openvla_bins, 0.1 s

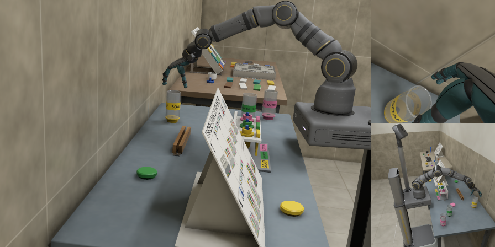R -42 -158 1825, -6 96 28, -88 -18 43, 81, tips 13 -8 104, 20 86 105, 5 87 106. Base. Camera 539, 6 -96 -29

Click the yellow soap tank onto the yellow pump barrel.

128 128 128 128 128 128 255 128 128 128 128 128 128 128 128 128 128 128 128
